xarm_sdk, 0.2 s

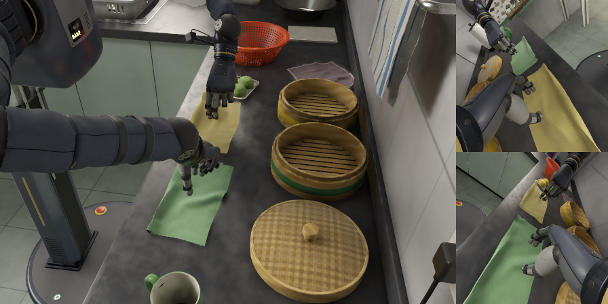R 413 -198 56, -1 0 -100, 13 99 0, 49, tips 15 15 124, 24 79 125, 6 78 125, -10 40 66, -22 39 59. L 419 99 55, 0 0 -100, 6 100 0, 49, tips 15 -15 124, 24 -78 125, 6 -79 125, -10 -40 66, -21 -39 59. Base. Camera 562 -817 648, -9 77 -63, 99 12 0
right.set_servo_cartesian([413.1, -197.9, 55.7, -179.8, -0.3, 172.5])
right.set_gripper_position(431)
right.move_thumb(15.0, 14.9, 124.4)
right.move_index(23.6, 78.6, 125.5)
right.move_middle(6.3, 78.5, 125.2)
right.move_ring(-10.2, 40.1, 65.6)
right.move_little(-21.6, 38.7, 59.2)
left.set_servo_cartesian([418.7, 99.1, 55.3, -180.0, -0.3, 176.5])
left.set_gripper_position(431)
left.move_thumb(14.9, -14.9, 124.2)
left.move_index(23.6, -78.5, 125.4)
left.move_middle(6.0, -78.7, 125.0)
left.move_ring(-9.8, -40.0, 66.1)
left.move_little(-21.3, -39.4, 59.4)
base.move(0.0, 0.0, 0.0)

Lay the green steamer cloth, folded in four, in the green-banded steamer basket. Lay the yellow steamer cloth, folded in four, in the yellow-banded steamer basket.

right.set_servo_cartesian([413.2, -198.1, 52.8, -179.9, 0.1, 173.5])
right.set_gripper_position(430)
right.move_thumb(14.9, 15.0, 124.4)
right.move_index(23.8, 78.4, 125.0)
right.move_middle(6.3, 78.9, 125.2)
right.move_ring(-10.2, 40.5, 65.8)
right.move_little(-20.9, 38.9, 59.1)
left.set_servo_cartesian([418.2, 99.8, 52.3, -180.0, -0.2, 175.4])
left.set_gripper_position(430)
left.move_thumb(15.2, -14.4, 124.2)
left.move_index(23.4, -78.0, 125.3)
left.move_ring(-9.8, -39.8, 66.1)
left.move_little(-21.1, -39.4, 59.5)
base.move(-0.1, 0.0, 0.0)
